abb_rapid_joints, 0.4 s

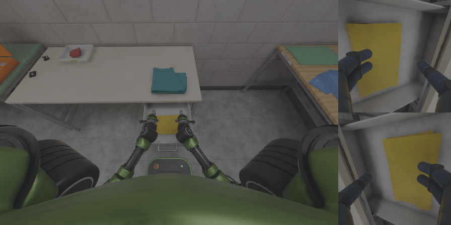R joints -34 -22 117 -49 -44 -125, 444 -86 798, 46 0 -89, -89 0 -46, 73, tips 0 -45 145, 12 45 146, -12 45 146. L joints -29 -24 119 -44 -39 -132, 446 110 798, 46 0 -89, 89 -1 46, 72, tips 0 45 146, 12 -44 147, -12 -44 147. Torso joints 588. Base. Head 0 62. Camera 95 0 1575, 47 0 -88, 0 -100 0
T_ROB_R: MoveAbsJ [-34.4,-21.9,117.5,-49.2,-44.0,-125.4], vmax, fine, tool0;
T_ROB_R: g_MoveTo 72.9;
T_ROB_R: Set_thumb [0.0,-45.4,145.3];
T_ROB_R: Set_index [11.5,44.6,146.1];
T_ROB_R: Set_middle [-11.5,44.6,146.3];
T_ROB_L: MoveAbsJ [-28.7,-23.7,118.8,-43.6,-39.2,-131.9], vmax, fine, tool0;
T_ROB_L: g_MoveTo 72.3;
T_ROB_L: Set_thumb [0.0,45.0,145.6];
T_ROB_L: Set_index [11.5,-44.2,146.8];
T_ROB_L: Set_middle [-11.5,-44.5,147.0];
Set_torso [588.1];
Set_base [0.0,0.0,0.0];
Set_head [-0.1,62.0];

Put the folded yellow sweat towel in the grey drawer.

T_ROB_R: MoveAbsJ [-33.9,-21.7,116.9,-49.7,-43.1,-125.0], vmax, fine, tool0;
T_ROB_R: g_MoveTo 65.9;
T_ROB_R: Set_thumb [0.0,-40.4,145.3];
T_ROB_R: Set_index [11.5,39.6,146.1];
T_ROB_R: Set_middle [-11.5,39.6,146.3];
T_ROB_L: MoveAbsJ [-28.3,-23.5,118.3,-44.2,-38.4,-131.5], vmax, fine, tool0;
T_ROB_L: g_MoveTo 66.7;
T_ROB_L: Set_thumb [0.0,41.0,145.6];
T_ROB_L: Set_index [11.5,-40.2,146.8];
T_ROB_L: Set_middle [-11.5,-40.5,147.0];
Set_base [0.0,0.2,0.0];
